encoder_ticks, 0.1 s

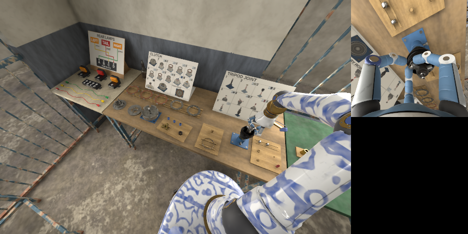R joints 33 38 32 98 -27 50 -113, 544 -80 944, 2 -2 -100, -56 83 -3, 17, tips 0 -15 131, 16 7 132, -16 7 132. Torso joints 568. Base. Camera 7 181 1583, 54 25 -81, 42 -91 0
2419,2486,2417,3162,1741,2618,768,17,0,-15,131,16,7,132,-16,7,132,568,0,0,2048

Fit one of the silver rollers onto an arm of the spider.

2418,2484,2418,3164,1741,2618,770,2,0,-15,131,11,6,129,-10,6,130,568,0,0,2048
